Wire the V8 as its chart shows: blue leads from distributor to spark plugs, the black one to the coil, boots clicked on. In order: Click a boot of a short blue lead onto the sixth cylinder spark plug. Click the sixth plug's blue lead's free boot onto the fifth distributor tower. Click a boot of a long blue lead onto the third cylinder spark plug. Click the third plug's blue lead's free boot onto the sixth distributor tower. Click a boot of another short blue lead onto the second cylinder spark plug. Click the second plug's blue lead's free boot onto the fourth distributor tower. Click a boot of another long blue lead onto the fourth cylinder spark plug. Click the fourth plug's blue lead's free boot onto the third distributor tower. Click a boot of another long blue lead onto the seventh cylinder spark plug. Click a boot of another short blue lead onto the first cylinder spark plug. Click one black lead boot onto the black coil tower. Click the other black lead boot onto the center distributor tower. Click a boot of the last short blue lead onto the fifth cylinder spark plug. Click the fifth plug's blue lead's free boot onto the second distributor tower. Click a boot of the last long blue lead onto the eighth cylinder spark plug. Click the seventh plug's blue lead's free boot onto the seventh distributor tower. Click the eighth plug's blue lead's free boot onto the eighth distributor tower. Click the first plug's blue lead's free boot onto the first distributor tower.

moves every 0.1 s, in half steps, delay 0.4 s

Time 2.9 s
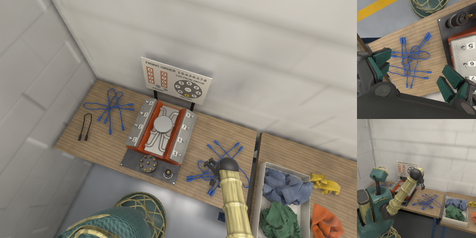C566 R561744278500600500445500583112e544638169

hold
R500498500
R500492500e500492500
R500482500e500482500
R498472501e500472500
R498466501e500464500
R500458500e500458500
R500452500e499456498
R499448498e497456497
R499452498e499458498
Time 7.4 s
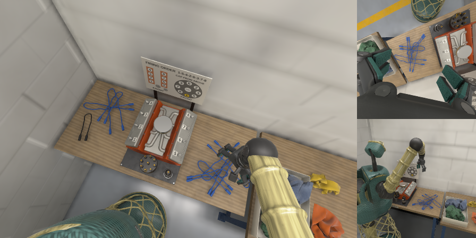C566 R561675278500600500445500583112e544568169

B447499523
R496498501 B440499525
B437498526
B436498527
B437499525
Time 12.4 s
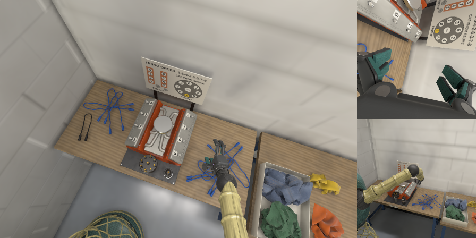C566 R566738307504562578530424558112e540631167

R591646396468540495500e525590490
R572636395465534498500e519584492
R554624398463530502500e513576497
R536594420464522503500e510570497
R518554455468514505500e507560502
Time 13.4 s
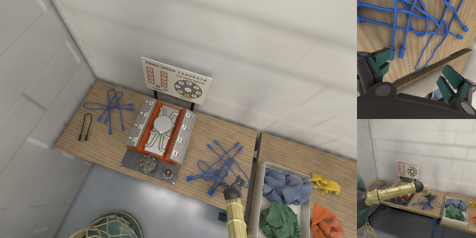C566 R606799266538589525563455563112e549669165

R478506489485496520500e500528500
R475504492488496520500e502532499
R475504492491496520500
R479504494492496519500
R482502494494494518500
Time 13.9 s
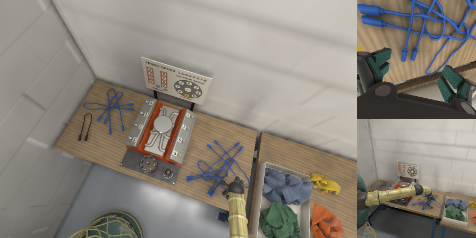C566 R603802264523597508568478570112e549679166

R483502495496494514500
R485500497496496511500
R487498497498498510500
hold
R497500500
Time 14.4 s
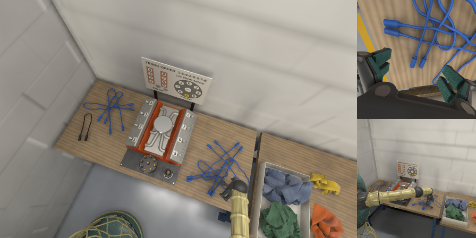C566 R597803262505600501566496575112e549686166

hold
hold
hold
hold
R504514499508500509460
R510530497514500517460
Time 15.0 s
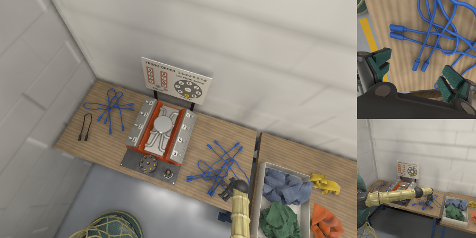C566 R595803261500600500566500575112e549687166

R513540494516500520460
R510542497516500520460
R503542497511500514460
R497538503505500503473
R494526505
R497514503
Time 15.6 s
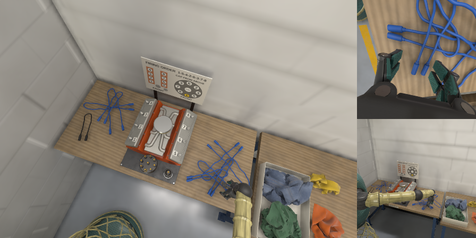C566 R597808261490599508565500576070e549695163

R497508500500500500500
R498506501
R498504501
hold
hold
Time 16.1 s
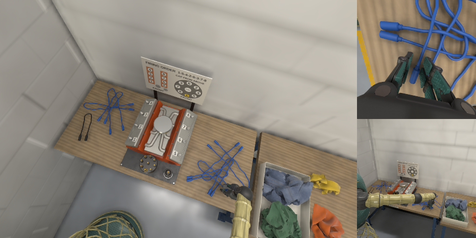C566 R597817261485598513565500576028e547704164

hold
hold
hold
R498498501500500500472
hold
hold
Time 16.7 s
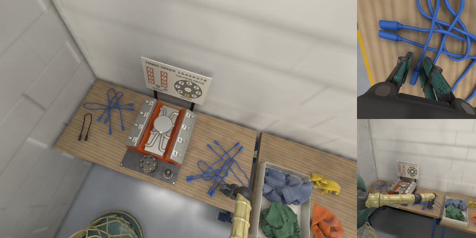C566 R597818261484598513565500576028e547705165

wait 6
R497498500
hold
hold
R498500501
R498496501
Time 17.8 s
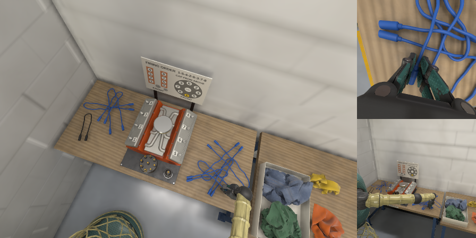C566 R596818261484598513565500576015e547705165

R498472501
R500442500
R499422498503506500500
R499414498508512501500
R499406496514522501500
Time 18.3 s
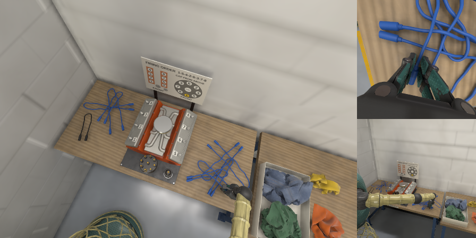C566 R596816261484598513565500576015e548703164

R499396493520530502500
R497386490523534500500
R493378488522534498500
R491376486522532498500
R491378486520532496500
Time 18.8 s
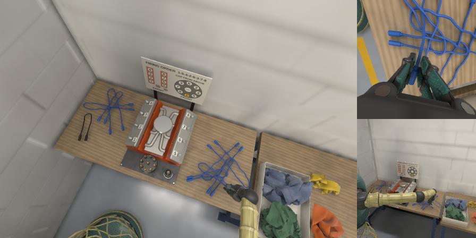C566 R596792261488596524576493564015e554686148

R490382485519532498500
R490384485517530496500
R489388486517530496500
R486390489516530497500
R484396490513528497500
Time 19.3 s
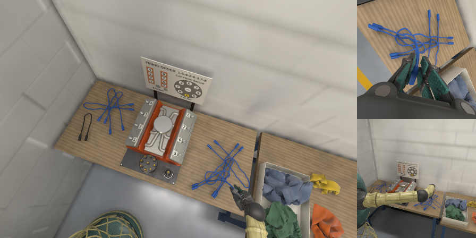C566 R594763258501591542590481538015e557669129

R485398491513528497500
R485402491513528497500
R484402493514528499500
R481404495514530499500
R477406498513530500500
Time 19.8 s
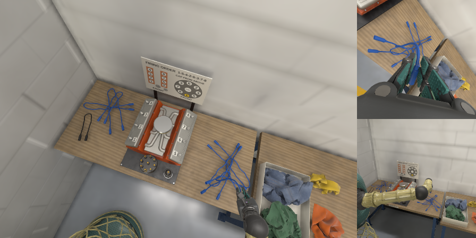C566 R591734254518583552596474509015e555650113

R471408503514532501500
R468412508515534503500
R463422515516536507500
R458434521518536509500
R452452533519536511500
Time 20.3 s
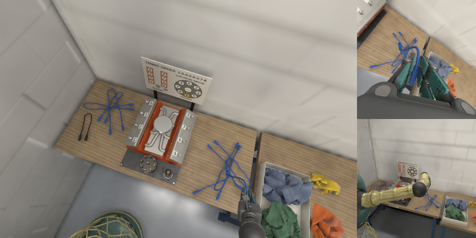C566 R587708252534576555594473478015e550637105

R450472543517534512500
R447492553517532512500
R445512560520528512500
R444532568522526511500
R447542571522522508500e507526582
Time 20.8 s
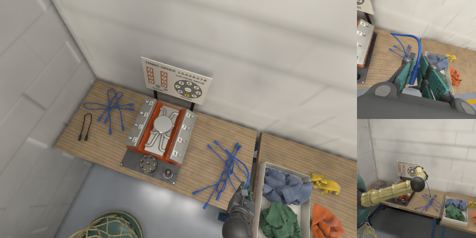C566 R574690259548570553581488442015e547626111

R449556574521520504500
R450566579523518502500
R453574582523516500500
R453580582523512497500
R455584581522512495500
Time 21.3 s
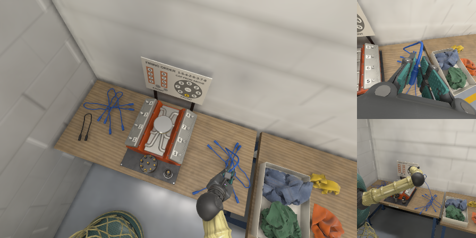C566 R562697275554566553566506426015e548627127

R459586580521512494500
R460590581521512494500
R460592581522512492500
R460594578521512491500
R462596574518510491500
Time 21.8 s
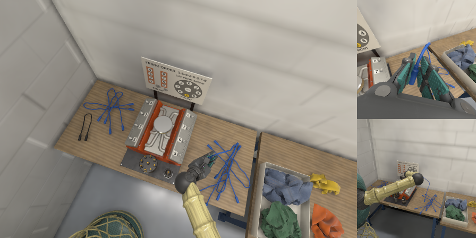C566 R550718298562554556555520419015e548642154

R466594569517510492500
R469588561515510493500
R473580550513510494500
R479572540512510496500
R483562529
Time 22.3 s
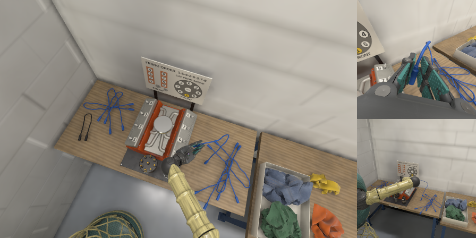C566 R539746321572538557547533418015e538670188

R488550517502502499500
R495528507
R498508501
hold
hold
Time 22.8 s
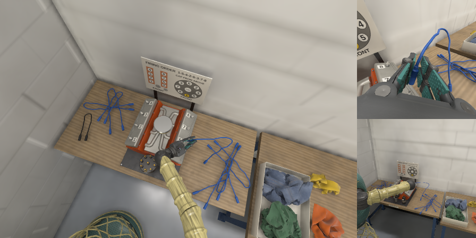C566 R533764331577532555543538418015e529688201

R500500500
hold
hold
hold
hold
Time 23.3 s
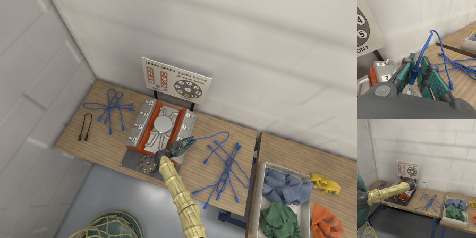C566 R533766331577532555543538418015e528689202

hold
hold
hold
R497500500
R497504500502500499500
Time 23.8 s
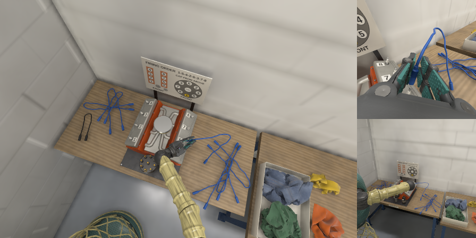C566 R533766331577532555543538418015e528689202

R494508499
R494510499
R494510499502502499500
R494510499
R494510499
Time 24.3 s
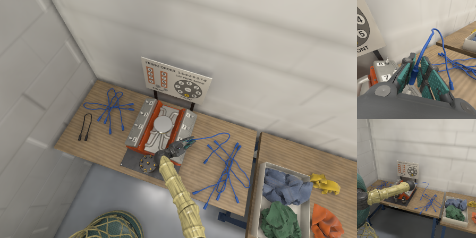C566 R533766331577531555543538418015e528689202

R496508501
R496508501
R493510501
R493510501
R494510502
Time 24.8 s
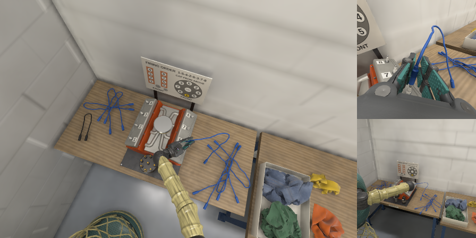C566 R531769331578530555542539418015e527691203

R491510502
R488512502
R488516502
R490512500
R487514503
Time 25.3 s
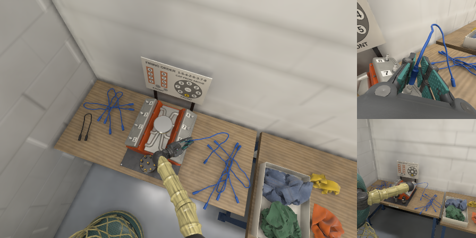C566 R531771332578530555542539418015e526693204

R484518503498498501500
R483522504
R486514501
hold
R488510502
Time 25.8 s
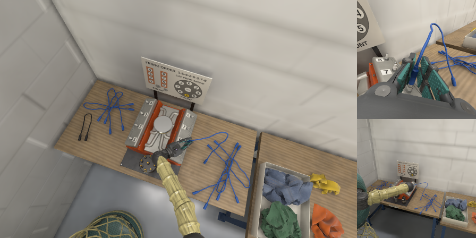C566 R529774332579529555542539418015e524696205

hold
hold
hold
hold
R494500499
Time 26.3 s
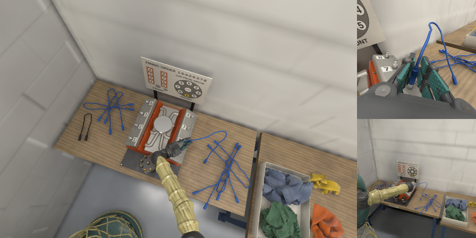C566 R529775332579529555543539418015e524696206

R497496500
R497494500
hold
hold
hold
hold
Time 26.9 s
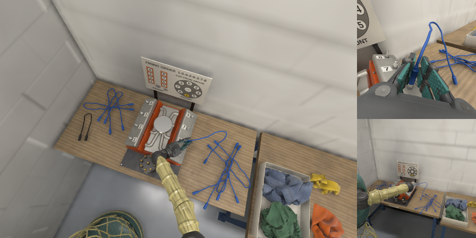C566 R529775332578529555543539418015e524696205

R499498498500500500500
hold
hold
hold
hold
hold
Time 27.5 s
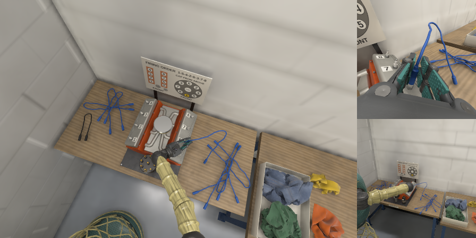C566 R529775332578530555543539418015e524696205

hold
hold
R500498500500500500510
R500500500500500500509
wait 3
R488486489
R473468473
R465456456497498500500
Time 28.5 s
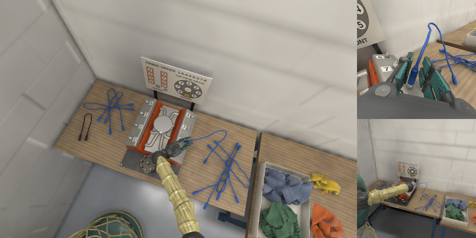C566 R529775332578530555543539418024e524696205

R463456445494496499500
R481470428487490497500
R505494411478482495500
R532524402471478495500
R550550406466476496500
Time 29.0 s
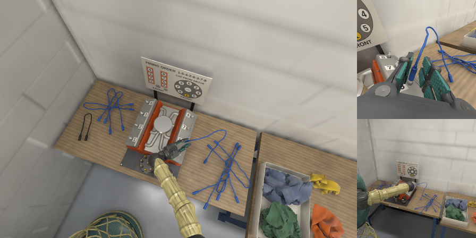C566 R523768326577531555544537418024e529689200

R562574421465478495500e538472439
R567590440465478492500
R568594463468480490500
R566590480472480487500
R564578500477482488500
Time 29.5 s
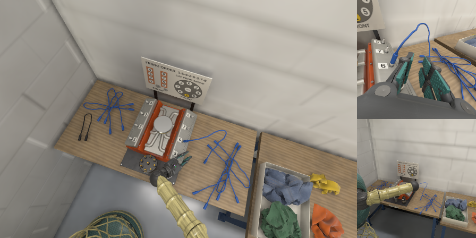C566 R529773302568541560560516421024e542679182

R558564518482486491500
R547550529488492494500
R538536531
R523520522
R509506511500500500500
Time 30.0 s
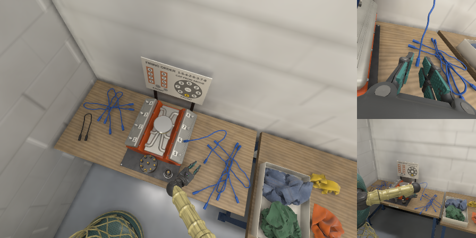C566 R547796296562550560573490433024e542683182

hold
hold
R501500502500500500506
R516508510498500501500
R531518519497502503500e488508517
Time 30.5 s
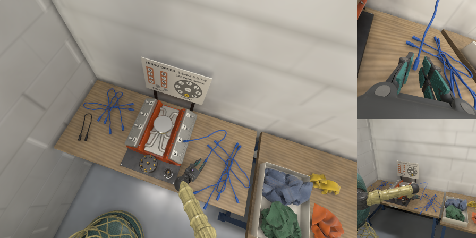C566 R554803301562551560575486435024e540687185

R539526525
R537528529496502501500
R531524526
R525518521
R514514514
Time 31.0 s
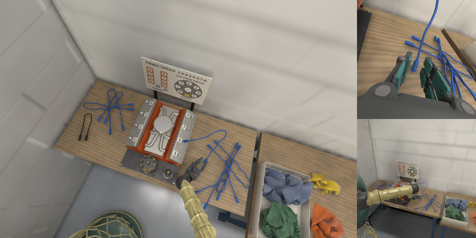C566 R557805303561552559574486435030e539689187

R509506511
R505504506
R503502503
R501502502
hold
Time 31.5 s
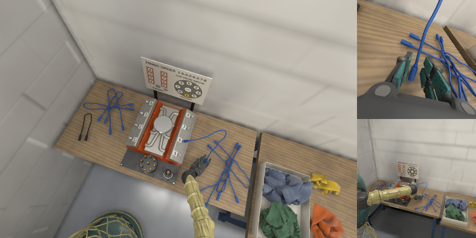C566 R566812310562554558574486434030e534695192

hold
hold
R500498500500500500470
hold
hold
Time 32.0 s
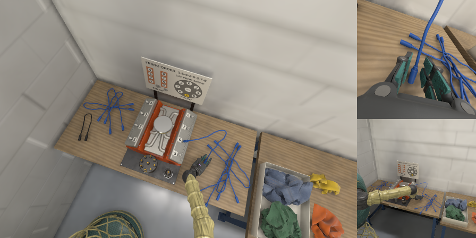C566 R566813311562554558574486434030e534696192

hold
hold
hold
hold
hold
hold
